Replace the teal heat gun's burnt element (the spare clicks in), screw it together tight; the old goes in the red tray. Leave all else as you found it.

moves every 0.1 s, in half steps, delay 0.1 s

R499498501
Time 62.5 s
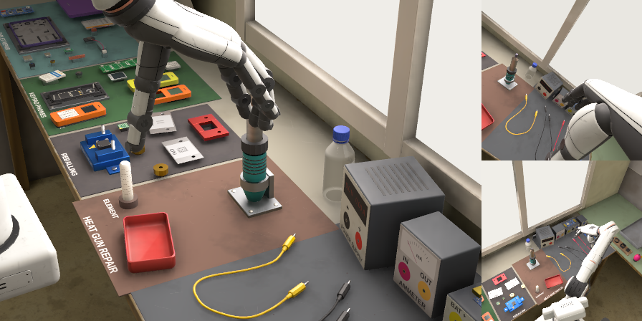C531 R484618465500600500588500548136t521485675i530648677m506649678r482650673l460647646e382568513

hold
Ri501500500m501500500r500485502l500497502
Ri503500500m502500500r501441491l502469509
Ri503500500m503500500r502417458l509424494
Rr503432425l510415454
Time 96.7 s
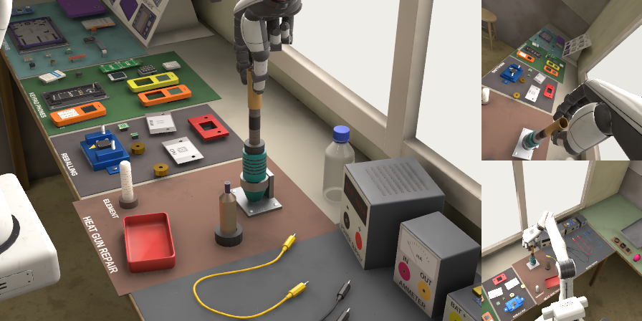C531 R505644559501600500477500597017t521544677i533584678m509582678r486558583l470558574e415575519

R456494511r500502498
R439548517t501508498l500500499
R432576518t502509498r500502499
R433578516t502510498
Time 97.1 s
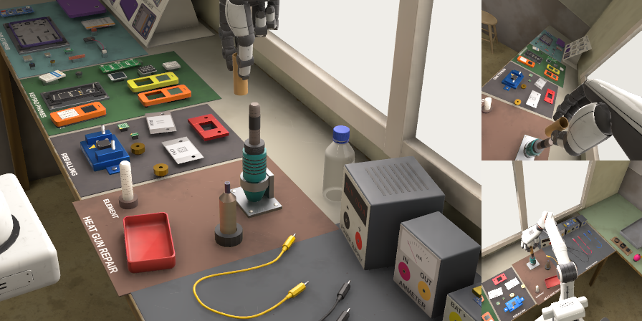C531 R497642561500600500477500597017t521545676i534584678m509582678r486560580l469559573e407572519

R434578518
R436578516
R436578516
R439578517
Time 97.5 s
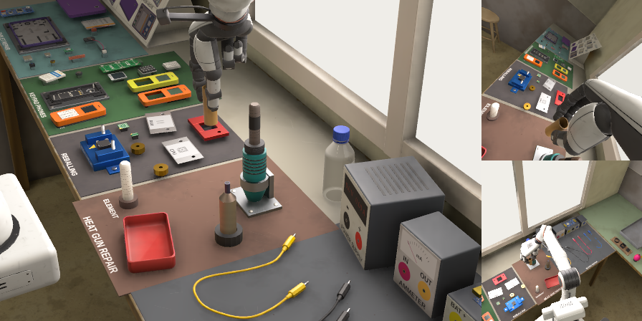C531 R483660565500600499477501597017t521545677i534584678m509582678r486561580l469559572e397569518

R450580514
R464584509
R481586504503500500500
R493584501
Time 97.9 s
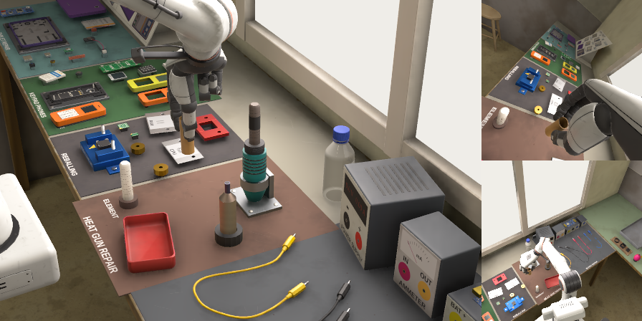C531 R472678568500600499477501597017t521545677i534584678m509582678r486561580l469559572e393569518

R499570499
R500550497
R499526499
R500508500
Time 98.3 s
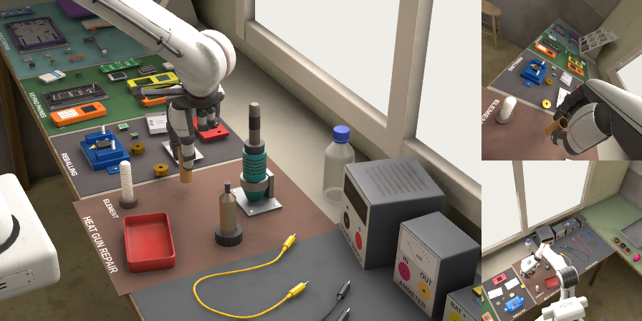C531 R471693569500600500477500597017t521545677i534584678m509582678r486561580l469559572e401570520

hold
R499498499t500507498i499495498m500498499
R499498499t500506499i499495499m500499500
R499506499i499496499r500500501l501500501
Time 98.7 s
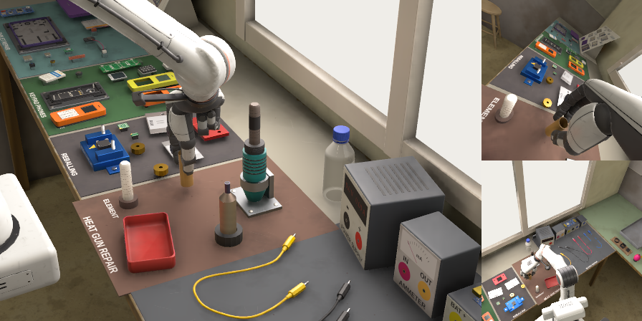C531 R471695569500600500477500597017t521545677i534584678m509582678r486561580l469559572e401570520

R499516499t501505499r500499502l501499502
R499520499r500499503l501499503
R500518500t501504499i500497499
R500512500r500499502l501499502
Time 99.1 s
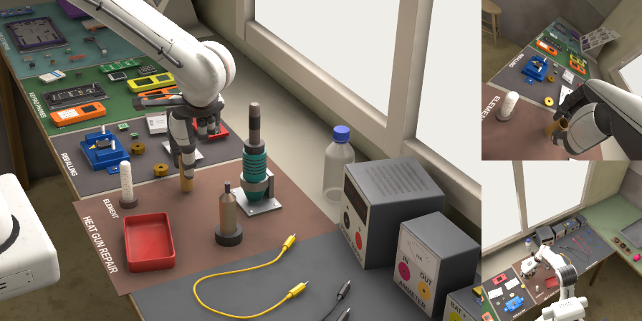C531 R471697569500600500477500597018t520544677i533584678m509582678r486560582l469558574e403571520

Rr500499502l501499502
hold
Rt501506498
Rt501504499
R499502499t500501500i500499500m500499500
R499504499t500499500i500501500m500501500
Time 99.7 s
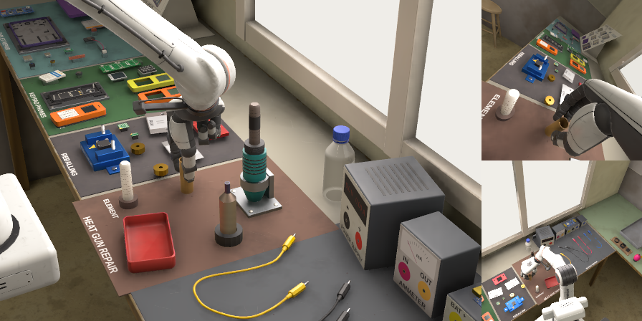C531 R471699569500600500477500597018t520544677i534583678m509582678r486559585l470557577e404571521

Rt500499500i500502500m500502500
R499500499t500498500i500502500m500503500
R499480499t500497500i500503500m500503500
R499456499t500495500i500507500m500507500r500500501l500500501
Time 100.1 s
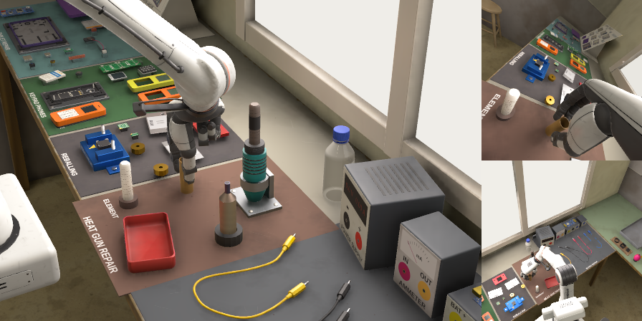C531 R471699569500600500477500597022t520542677i534585678m509584678r486559585l470557577e404571521

R503432497t501491500i500512500m500513500r500498504l500499502
R510418496t501489500i500514500m500516500r500498506l500500504
R526416492t501493500m500511500r500499506l500500504
R544416486t501498500r500500503l500500504
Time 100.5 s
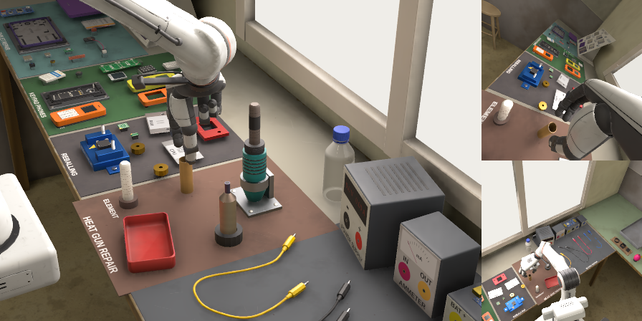C531 R473684568501600501477500597047t521531677i534599678m509600678r486557590l469556580e397569519

R561422481r500500503
R570428478l501500502
R574432477l501499502
R577428477
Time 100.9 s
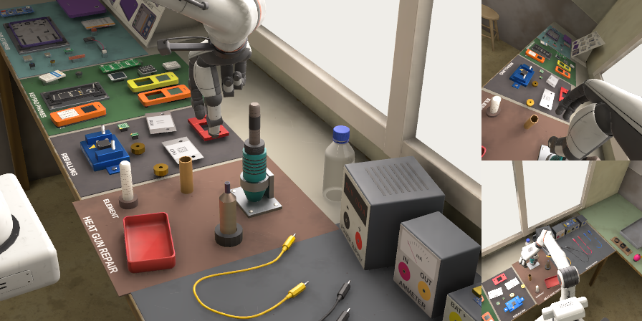C531 R486668564500600501477499597050t521531677i534602678m509602678r486557593l470556584e400570519

R574430477
R570436478
R554460482
R536482488
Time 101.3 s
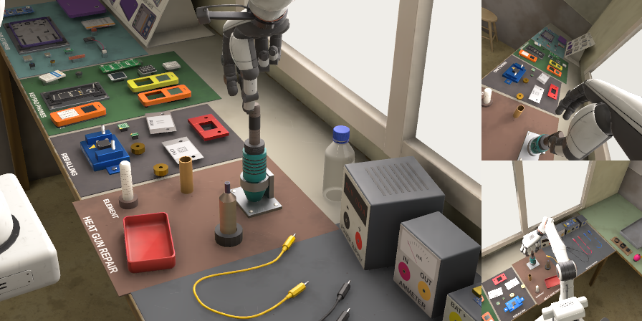C531 R502653560500600501477499597050t521531677i534602678m509602678r486557594l470555585e411574519

R517496495
hold
hold
hold
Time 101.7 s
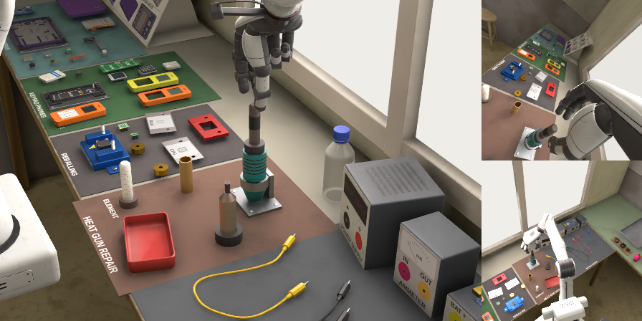C531 R505653559500600500477500597050t521531677i534602678m509602678r486557594l470555585e416575519

R499508499t500506500i500495500m500495500
R499518499
R499524499t500505500i500495500m500495500
R497526497t500504500i500495500m500495500
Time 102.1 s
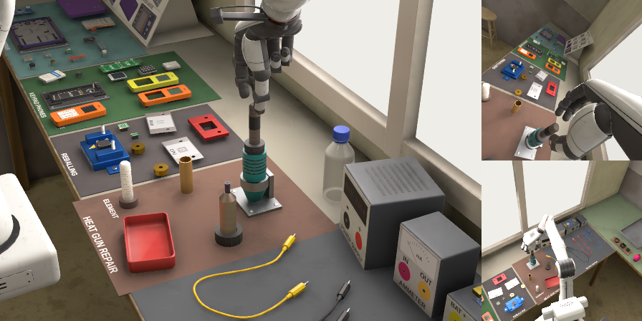C531 R505655559500600500477500597041t522536677i534597678m509598678r486557594l470555585e416575519

R497526497t500504500i500495500m500495500
R499524499499498499500t500504500i500495500m500495500
R499520499t500505500i500495500m500495500
R499518499t500505500i500495500m500495500
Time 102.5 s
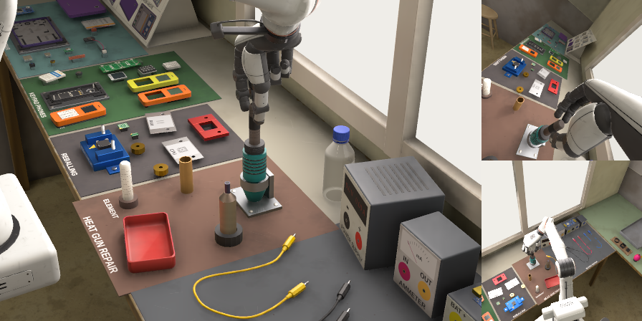C531 R505661558500600500476500597030t522540677i534591678m509592678r486557594l470555585e417576519

R499512499t499505500i500494500m500495500
R497506500t499505500i500494500m500495500
R497502500t500505500i500494500m500495500
Rt500505500i500494500m500494500
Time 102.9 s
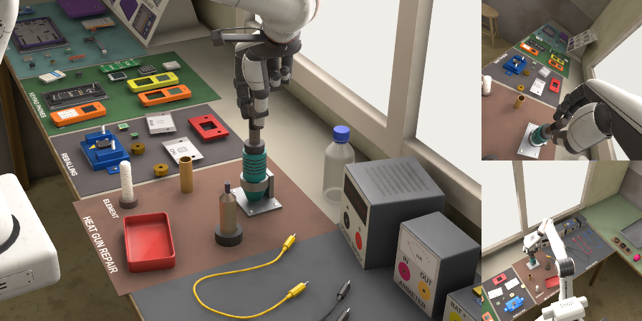C531 R505664558500600500476500597017t521547677i534584678m509585678r486557594l470555585e418576519

Rt500501500i499499500m500494500
Rm500494499
Rt501508498i499494498m500497498
Rt502519494i498488496m500493496r500501496l500501497
Rt503526491i498485495m499490494r500500496l501500496
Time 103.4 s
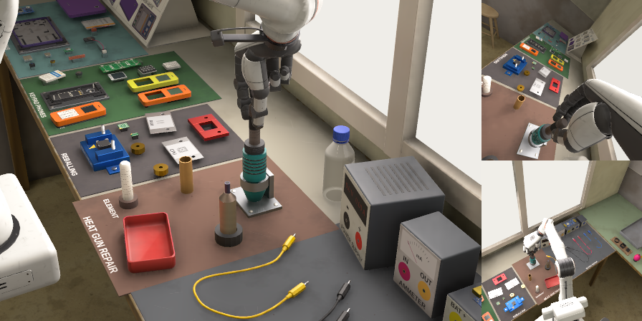C531 R505664559500600500476500597012t521548677i534582678m509580678r486557594l470555585e418576519

Rt502523492i497487496m499491495r500500496l501501496
Rr499500496l501501496
R499494499r499500496
R499490499m500491496r500501496l500501497
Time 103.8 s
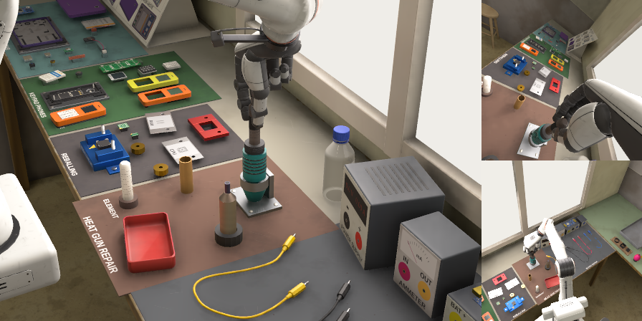C531 R505664558500600500476500597010t521550676i534581679m508580677r486557588l470557579e418576519

R499482499t503524492i497486495r500501496l500501497
R497472500t503527490i497484494m500489494r500501496l500501497
R496462498t503530489i497483494m500487494r500501496l500501497
R490462493l500501497
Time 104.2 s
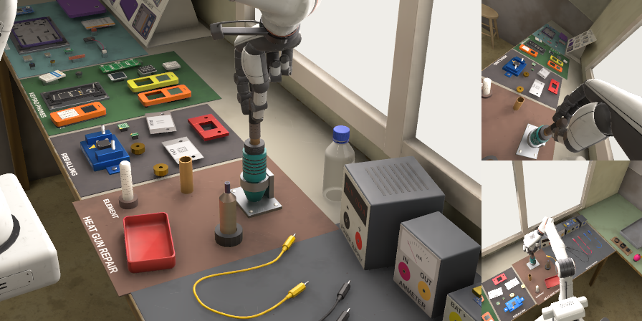C531 R505660558501600500476500597009t521550676i534581679m509580677r486558583l469558575e417576519

R467482474t503531488i496483493r499502498
R441512454t503528490i496485494m499488494r499502498
R428534444t503523492i497487495m499490495l500501499
R427544443t503526490i497485494m499488494r500502499
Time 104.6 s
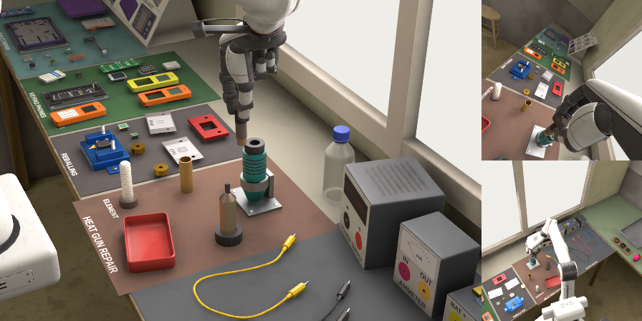C531 R497659552501600500476500597009t521550676i534581679m509580678r486560580l469559573e410573517

R427548443t504529489i496484494m499487494
R425548444t504531488i496483493m499486493
R425548444
R427548443
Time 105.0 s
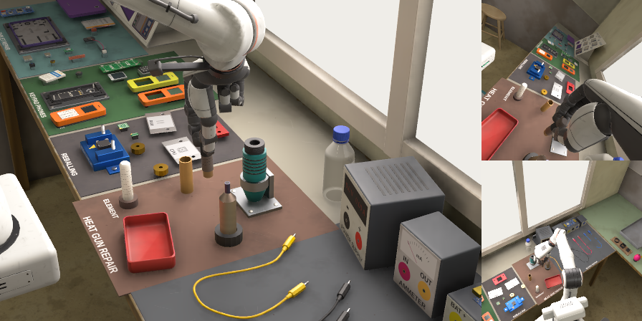C531 R481669540502600501476500597009t521550676i535581678m510580678r486561579l468560572e398569515

R427546443m498486493
R427548443
R428548444
R435548449
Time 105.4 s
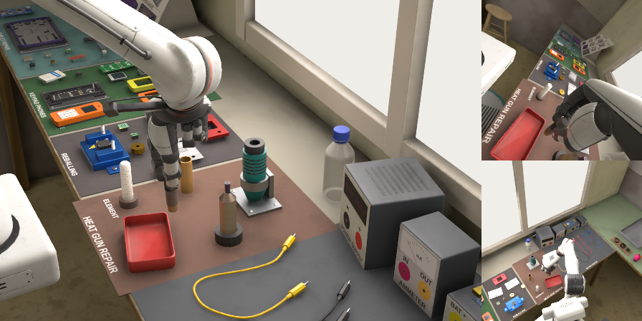C531 R466679527502600501476500597009t521551676i535581678m508580677r486561579l468560572e388568514

R453546465
R474540481
R489524491
hold
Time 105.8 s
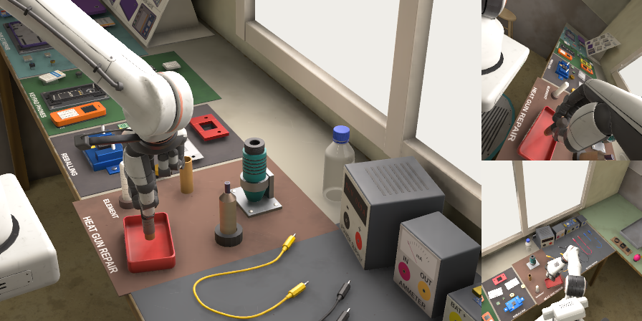C531 R457688521501600501476500597008t521551676i535581678m508580677r486561579l468560572e386568514

hold
Rt504524492i496486495m500490495
Rt504521493i497488496m500491496
hold
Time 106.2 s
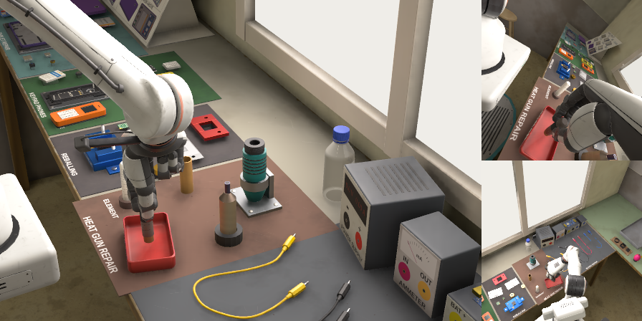C531 R457689521501600500476500597009t521550676i534581679m508580678r486561579l468560572e387568514

R500500500i497487495
R501502501
hold
hold
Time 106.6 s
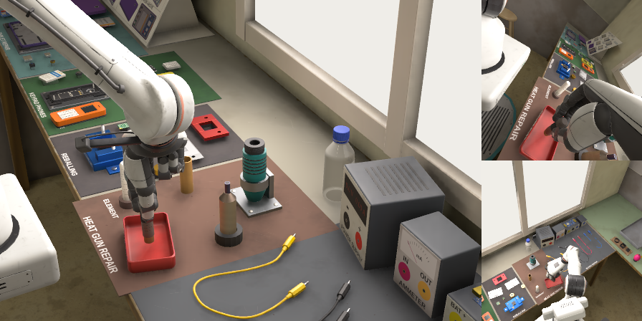C531 R457689521501600500476500597009t521550676i534581679m509580678r486561579l468560572e387568513

hold
R499506499t502516495i498489496m500493497
R499516499t502513496i498491497m500495498
R500520500t502510497i498493497m500496498
R500518500t501508498i498494498m500497499
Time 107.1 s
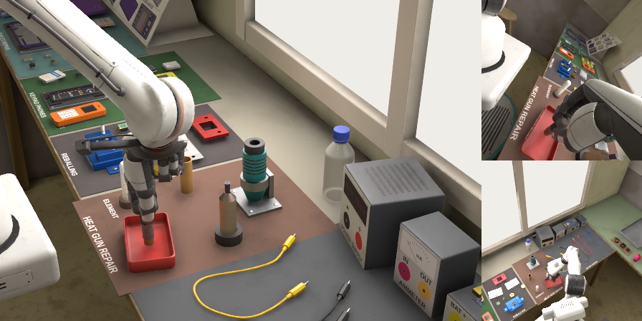C531 R457691521500600500476500597010t521550677i535581679m509580678r486561579l468560572e388568513

R500510500t501507498m500498499
Rl501499501
Rr500500501
hold
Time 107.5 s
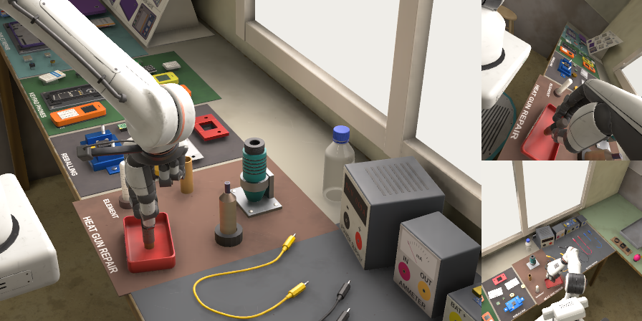C531 R457693521501600500476500597011t521548677i534581678m509580677r486561580l469559573e389568513

Rt501506499i499496499m500499500
Rt500502500i500499500r500500499
R499508499t500499500i500501500m500501500
R499510499t500499500m500502500
R500504500t500498500i500502500m500503500
R500482500t500498500i500503500m500503500
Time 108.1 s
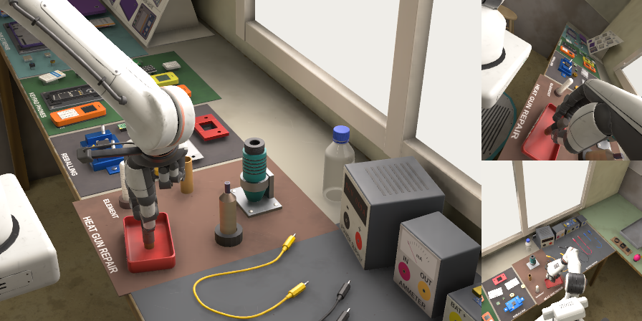C531 R457694521500600500476500597014t521546677i534582678m509581677r486561580l469559573e390568513

R499454501t500495499i500508499m500507500r500499502l500499501
R497430503t501490500i499512500m500512501r500498506l500500504
R494420511t501487500i499514500m500515501r500498505l500498505
R483436541t500492500m500511500r500496506l502496505
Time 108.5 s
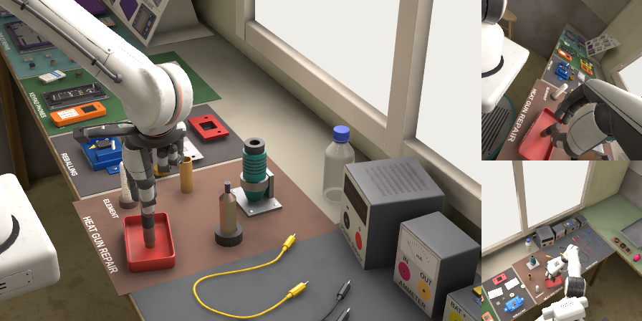C531 R457683521501600500476500597032t521539677i534593678m509592678r486559584l469558576e384568514

R471462574r500497505l501497505
R463490595r500498505l501498504
R462506599
R460514601r500500503l501500502
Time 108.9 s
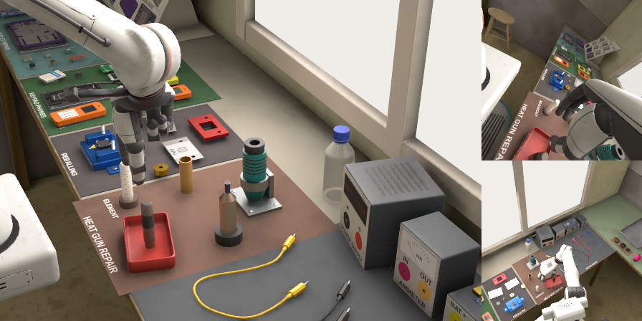C531 R451676537501600499476502597046t521533676i533600678m509600678r486556590l470554582e372568517

R463514595r500501502l501501502
R471518574r500501502
R482520545l500501502
R489516521506502500500
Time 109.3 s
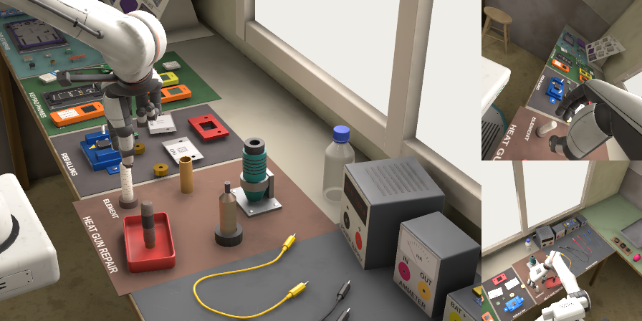C531 R444680555500600498476502597046t521533676i533600678m509600678r486557593l470555584e366569514

hold
hold
hold
R500514500t500503500i500497500m500498500
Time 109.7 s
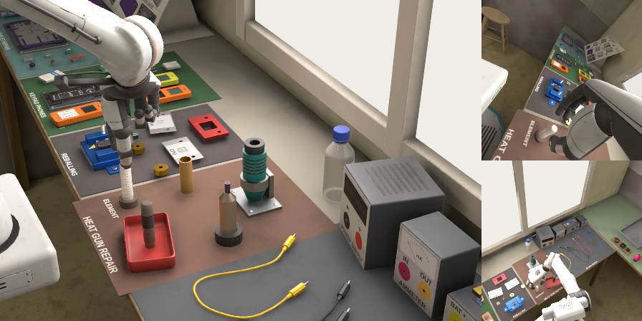C531 R443681557500600500477500597046t521533676i533600678m509600678r486557593l470556585e365569514

R501528501t500505500i500495500m500495500
R501536499i500495500
R501534499t500504500i500495500m500495500
R500532500t500504500i500495500m500495500
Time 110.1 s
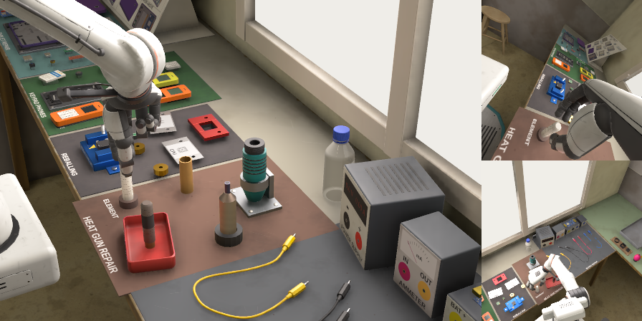C531 R443688557500600500477500597036t521538676i533595678m509595678r486557593l470556585e369568514

R500530500i500495500m500495500
R500522500t500504500i500495500m500495500
R501512499t500504500i500495500m500495500
R499506499t500504500i500495500m500495500
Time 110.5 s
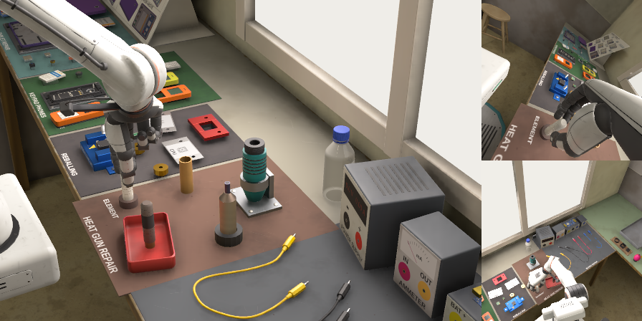C531 R443693557500600500477500597025t521542677i533588678m509589678r486557593l470556585e374568515

Rt500504500i500494500m500495500
Rt500504500i500494500m500495500
Rt500504500i500494500m500495500
Rt500499500i500499499m500495500
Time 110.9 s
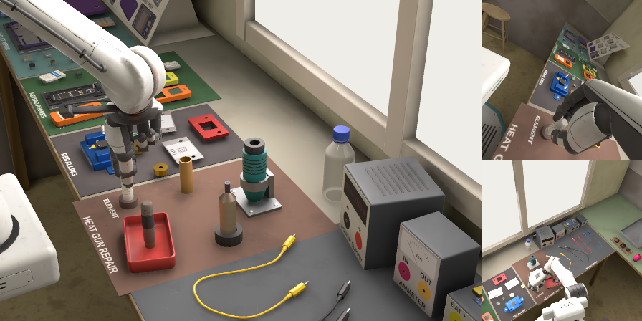C531 R443694557500600500477500597015t521546677i534582679m509582678r486557593l470556585e374568515

Rt500499500i500500499m500495500
Rm500495500
Rt501509498i499496499m500499499l500500499
Rt502519495i498491498m500495497r499501497l500500497
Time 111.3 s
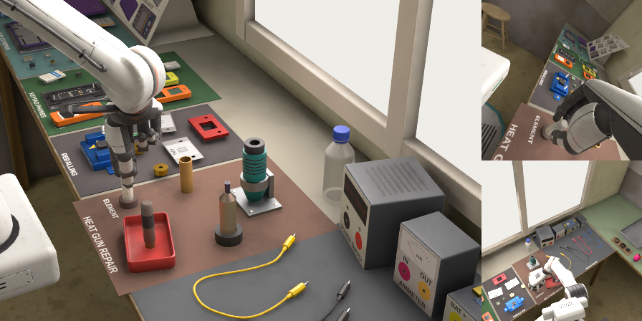C531 R443694557500600500477500597014t521544677i534582678m509578678r486557593l470556585e374568515

R500496500t502528491i498487496m499491494r500500496l501500496
R500490500t501521493i498489496m499491495r500500496l501501496
R501476499t501518494m499492496r500500496l501501496
R501460499m500492496r500500496l501501497
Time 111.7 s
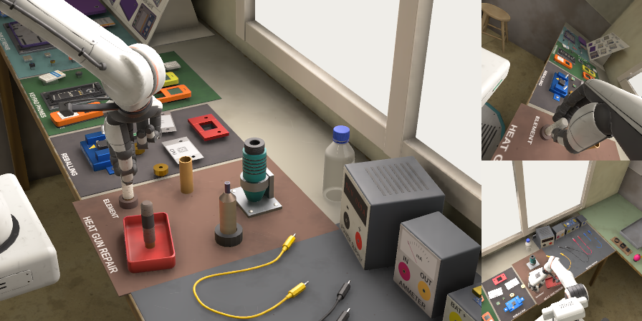C531 R443693557500600500477500597010t521549676i534581678m508579677r486557589l470556580e373568515

R510440499t502519494i498489496r500501496l501501497
R521428499r500501496l500501497
R548434501t502522492i498488495m499490495r499501496l500501497
R574448502t503525491i497487495m499489494r499501496l500501497
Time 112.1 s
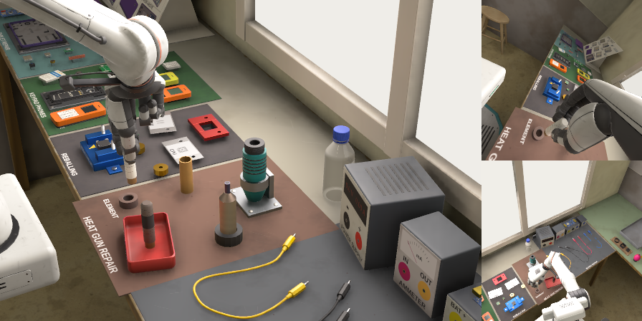C531 R447679557501600500477500597010t521548676i534580678m509579677r486558584l470558576e368568514

R586460501t503526491i497486495l500501497
R592464501r500502498
R592464501
R592464501
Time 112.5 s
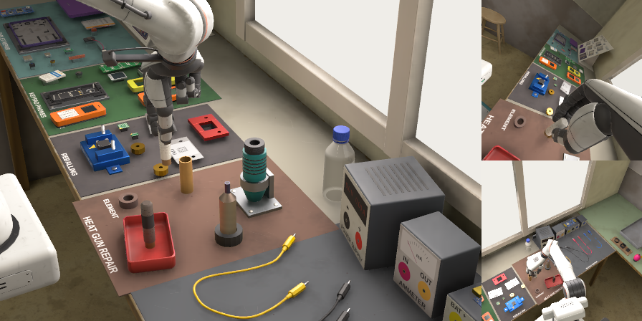C531 R465670557500600500477500597009t521549676i534580678m508578677r486559580l469559573e381568516

R590464503r499502499
R590466503
R589464501
R589464501
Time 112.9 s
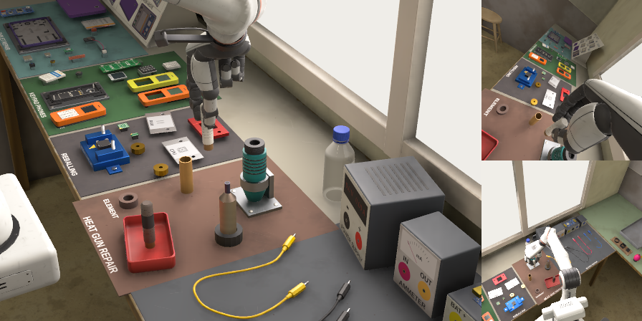C531 R486663558499600500477500597009t521549676i534580678m508578677r485561580l469559573e398570517

R585468503
R575476501
R551494502
R527510499
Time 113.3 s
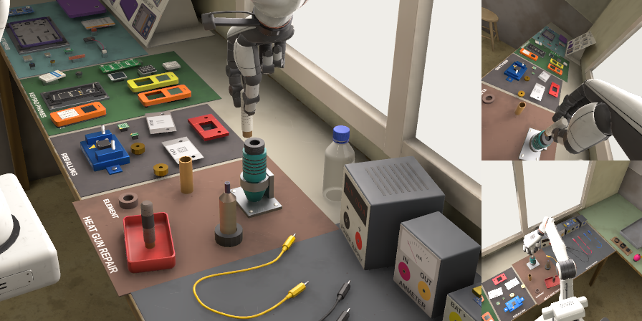C531 R503657558499600500477500597009t521549676i534580678m508578677r485561580l469559573e414574518

R508510500
Rt503523493m500491496
Rt502518495i497489496m500493497r500501499l500501499
R496500498
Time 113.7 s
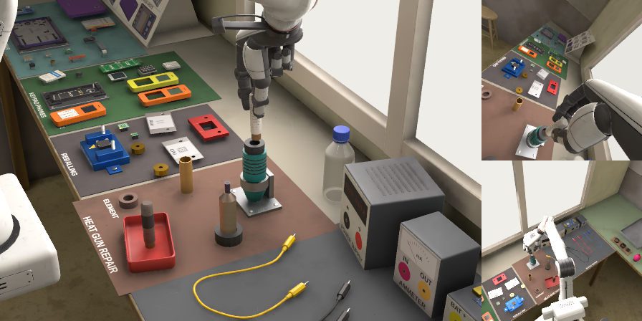C531 R506658559500600500477500597010t521548676i534580678m509579677r485561580l469559572e417576519

hold
R496504501
R494508503
R496512501
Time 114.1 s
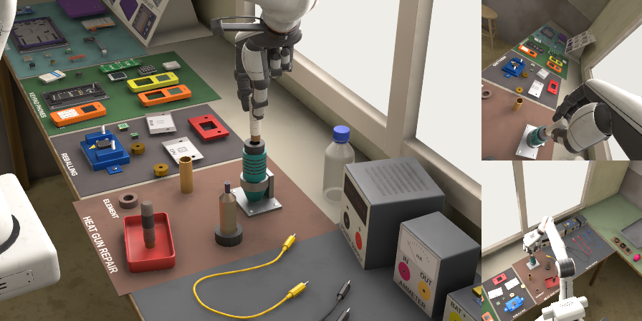C531 R505660559500600500477500597010t521548677i534580678m509579678r486562579l468560572e417576519

R497510500
R499506499
hold
hold
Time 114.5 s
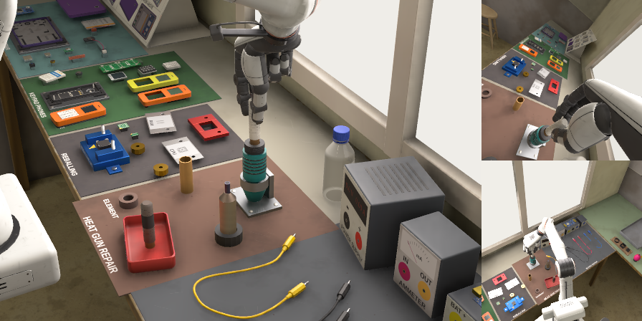C531 R505662559500600500477500597010t521548677i534580678m509579678r486562579l468560572e417576519

hold
hold
R496498498
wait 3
R499506499
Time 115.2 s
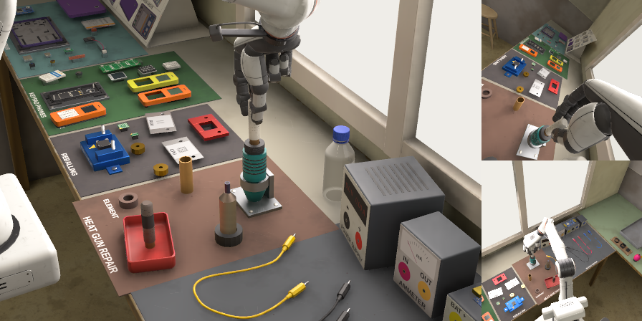C531 R505662559500600500477500597010t521548677i534580678m509579678r486562579l468560572e417576519

R499514499
R499518499
R499516499
R499516499
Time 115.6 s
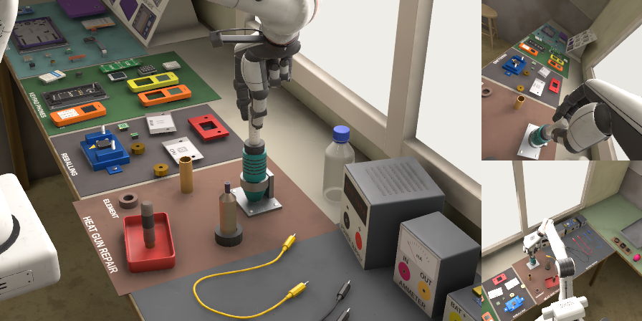C531 R505664559500600500477500597010t521548677i534580678m509579678r486562579l468560572e417576519

R499522499t503521493i497487495m499492496
R499522499t504523492i497486495m499491496
Rt503527490i497487495m499489494
hold
Rm500489495
hold
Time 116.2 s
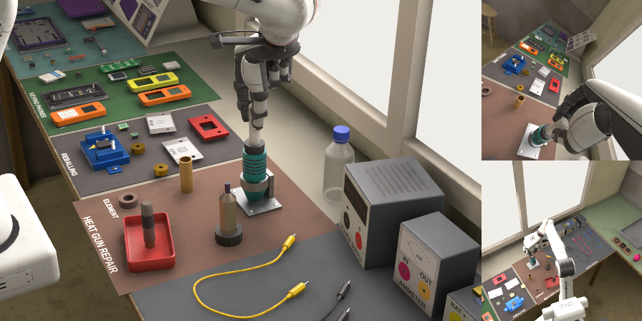C531 R505665559501600500477500597009t521549676i534580678m509578677r486562579l468560572e418576519

R497508497
R497500497
R497498497
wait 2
R497496497
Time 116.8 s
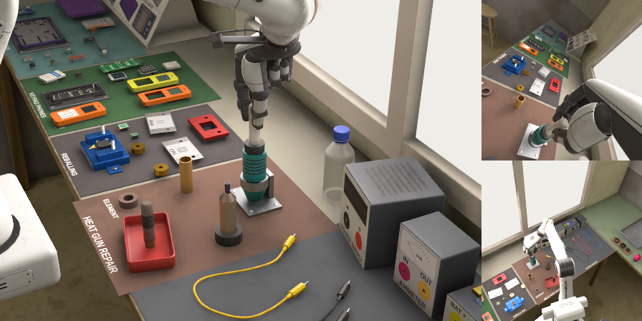C531 R505664559500600500477500597010t521549676i534580678m509579677r486562579l468560572e418576519

hold
R497494497
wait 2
R497496497t501513496i499493498m499494497
R497498497t500499500i500499500m500499500
Ri500501500m500501500
R499500499t500499500i499502500m500502500
R499502499t500499500i499502500m500502500
R497500500t500498500i500502500m500503500
